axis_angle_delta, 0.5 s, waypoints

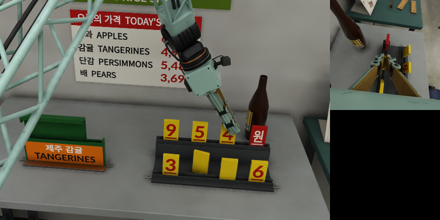R 835 -445 129, 0 -52 -86, -100 0 0, 9. Camera -213 -292 774, 87 5 -50, 7 -100 3

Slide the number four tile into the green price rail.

position: -0.4 1.2 8.2; gripper: 0.0
